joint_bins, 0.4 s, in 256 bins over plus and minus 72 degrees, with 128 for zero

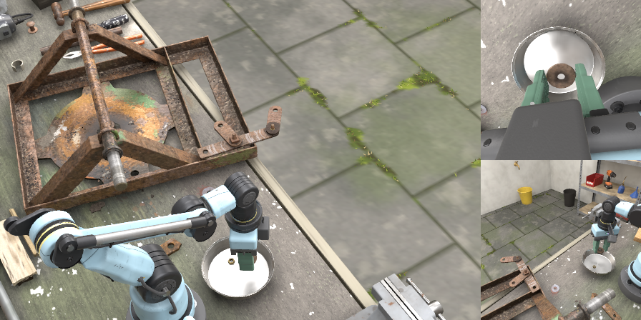R joints -3 -30 119 0 90 37, 194 11 92, 0 0 -100, -56 -83 0, 37. Camera -148 -683 1299, 29 58 -76, 86 -50 -6

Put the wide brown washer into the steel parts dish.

129 134 139 128 128 140 0
